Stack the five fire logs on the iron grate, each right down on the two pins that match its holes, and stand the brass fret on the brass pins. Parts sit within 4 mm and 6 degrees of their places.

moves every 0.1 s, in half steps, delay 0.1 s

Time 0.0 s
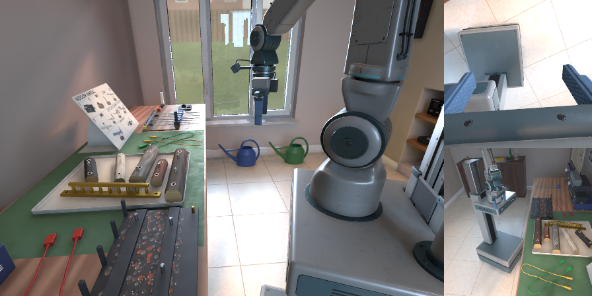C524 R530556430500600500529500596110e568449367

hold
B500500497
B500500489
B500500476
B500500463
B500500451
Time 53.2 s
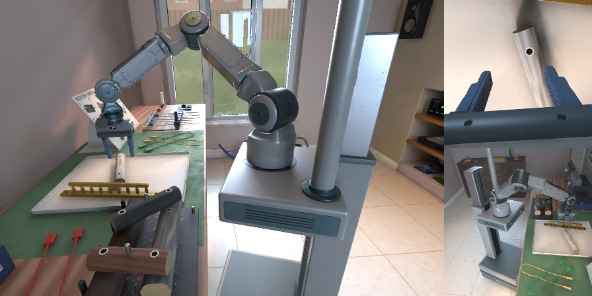C524 R406592439500600500401500484066e478489467

R445526587500468500500
R448524581500478500500e481562528
R458520564502486502500
R469516547
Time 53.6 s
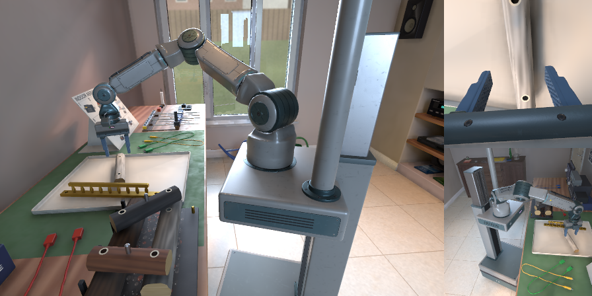C524 R395597456501600500406500465066e474501474

R484508525
R493502509500500500500
hold
hold
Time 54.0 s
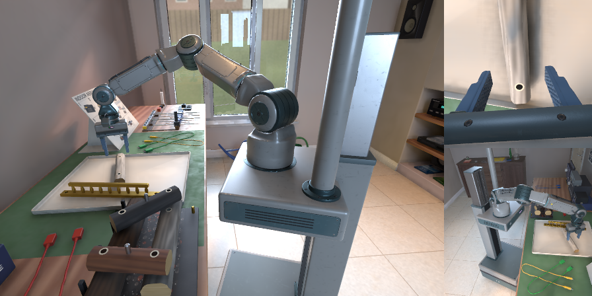C524 R392599461500600500407500463066e472506475

R502498498
R503504492
R508514485
R508528481
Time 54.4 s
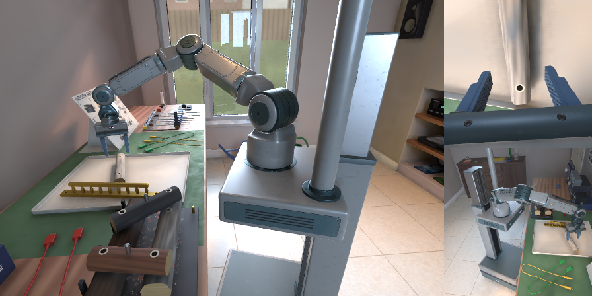C524 R393599460500600500407500463066e472506475

R508538483500502500500
R505544488
R503542494
R500538500
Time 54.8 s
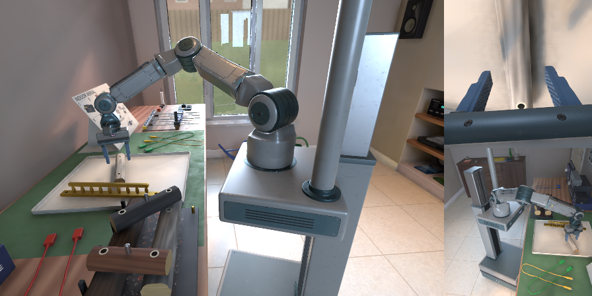C524 R394607457500600500407500464066e471508475

R500532500
R500524500
hold
hold
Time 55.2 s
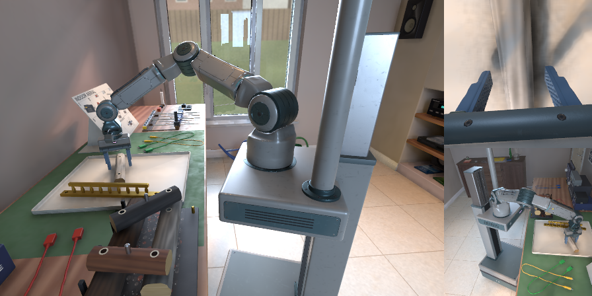C524 R394613457500600500407500464066e469511475

hold
R500500500500500500460
R500500500500500500460
R500500500500500500460
R500500500500500500465
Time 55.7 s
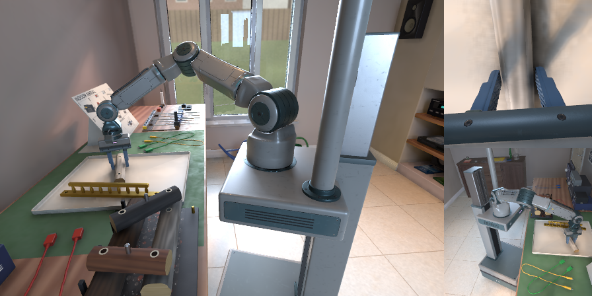C524 R394613457500600500407500464035e469512475

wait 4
R500480500
R502458496e512480501
R510432483e520460498
R522422464e525446490
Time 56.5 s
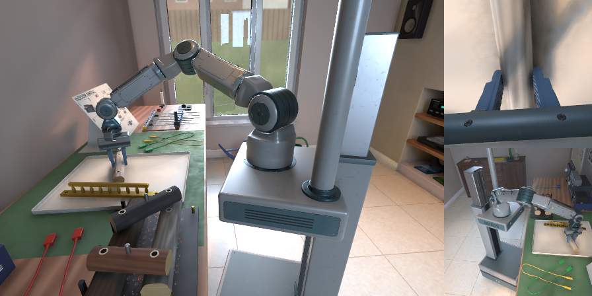C524 R394609457500600500407500464035e470510475

R532422443500502500500e526432480
R544434422500504500500e524434476
R549446410500508500500
R553454407500508498500
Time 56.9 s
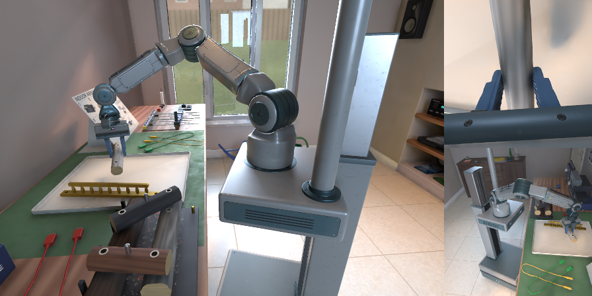C524 R400595446499600500406500465035e475497472

R554460403500508498500
R554464403500508498500
R554466403498510500500
R554468403498510500500
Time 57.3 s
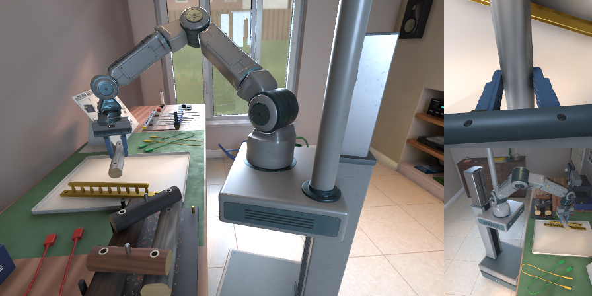C524 R410586427500600501404500471035e478485464

R556470403498510500500e512460457
R556472401500508500500e508464455
R556472401500508500500
R556474401500508498500
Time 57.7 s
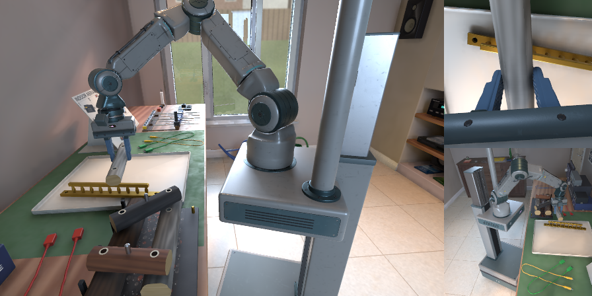C524 R421580408500600500403500478035e481477455

R556478401498510498500
R554482401498510500500
R556484399500508500500
R556486399500508500500
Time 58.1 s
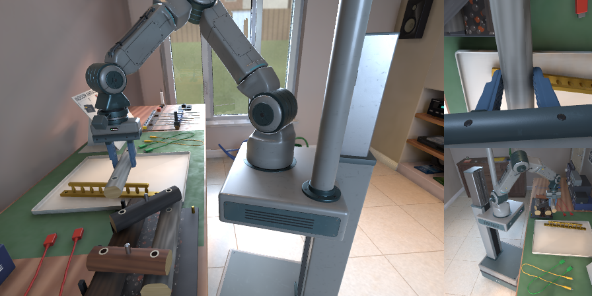C524 R432576388500600500401500484035e482470443

R556488399500508500500
R556488401498510500500e494490443
R556488405e491494447
R551490411498504498500e491498449
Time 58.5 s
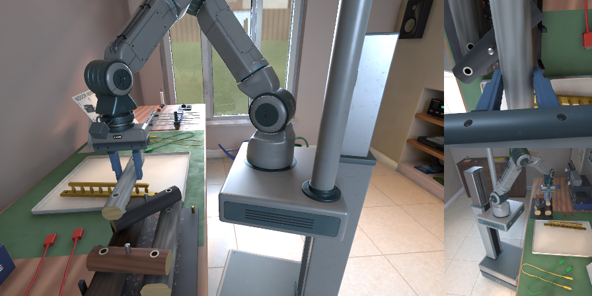C524 R443573368499600500400499490035e482466431

R541492428e494498455
R529494447500502500500e495500467
R515496473e498500484
hold
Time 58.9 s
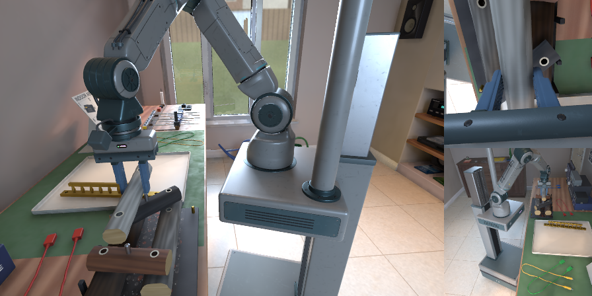C524 R452572353500600500400500492035e481466422

hold
hold
hold
R500512500
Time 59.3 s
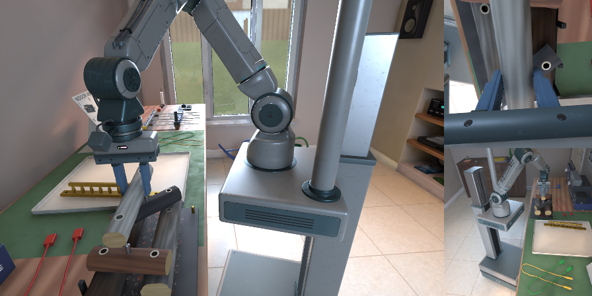C524 R453572352500600500400500493035e481466421

R500526500
R500534498
R500530500
R502522500
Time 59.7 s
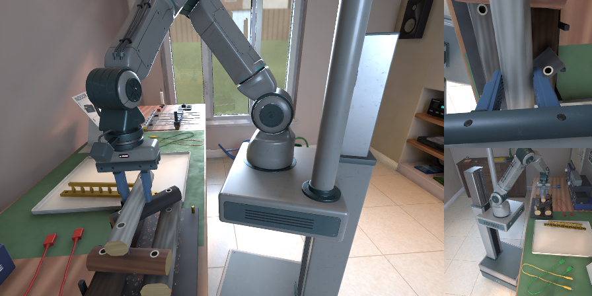C524 R453577352500600500400500492035e478467420

R502518500
R500520500
R500524500
R500526502
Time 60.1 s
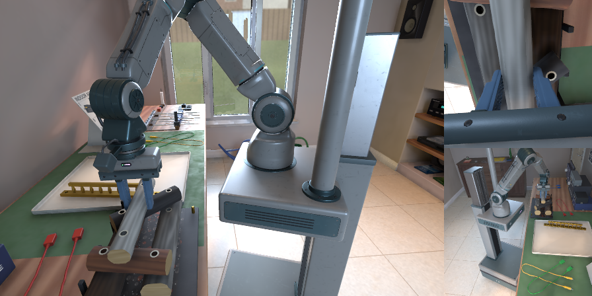C524 R453581352500600500400500492035e476469418

R500522500
R500514500
R500506502500500500500
hold
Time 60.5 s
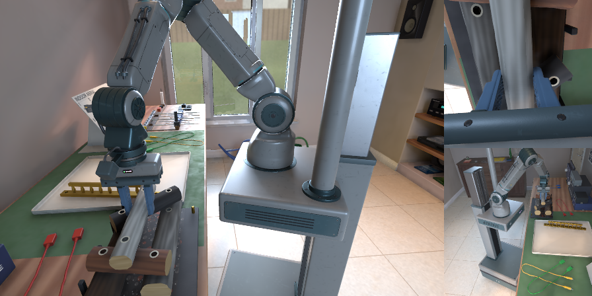C524 R453584352500600500400500492035e474471417

hold
R500508502500500500525
hold
hold
hold
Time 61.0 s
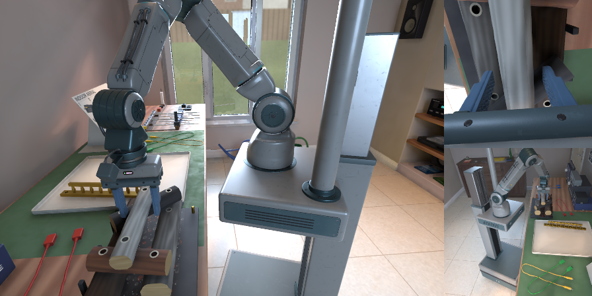C524 R453585352500600500400500492060e474471417

hold
hold
R500480500
R498458502
R489438509500502500500
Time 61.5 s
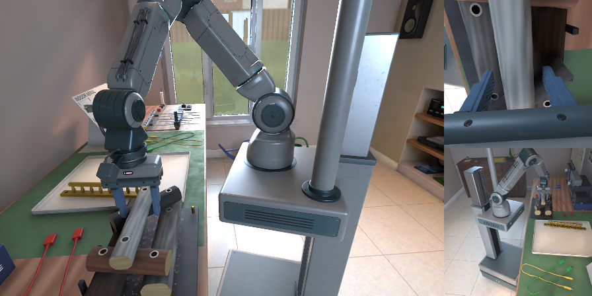C524 R453584352500600500400500492060e475470417

R478434520500508500500
R465448533500520500500
R456468538500530500480
R456488540500538500500e504500519
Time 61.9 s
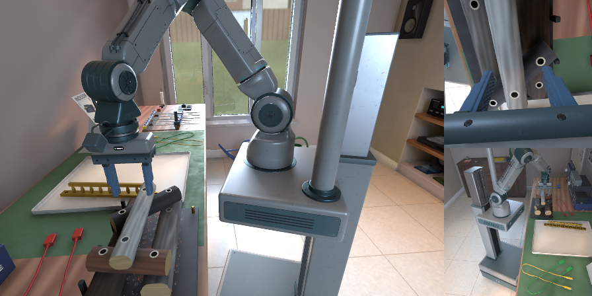C524 R449572355500600500400500498060e481466422

R456498536500540500500
R460504534500540500500
R463506533500540500500
R463508533500540500500
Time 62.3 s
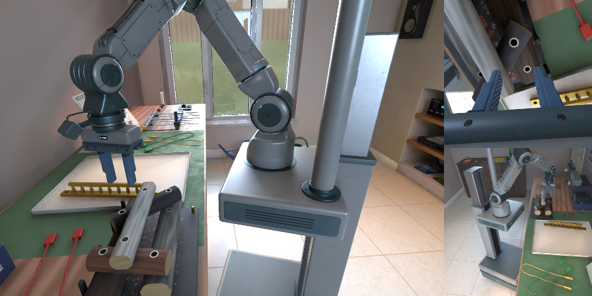C524 R440571363500600500403500525040e482466425

R462508534500540500500
R463512533500540500500
R463514533500540500500
R463516533500540500500
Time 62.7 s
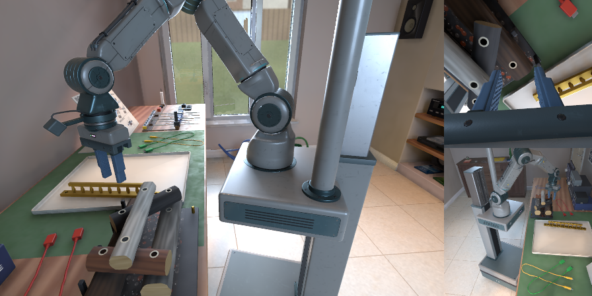C524 R433573369500600500414500551040e481466426

R463516533500540500500
R465520531500540500500
R465522531500540500500
R465524531500540500500
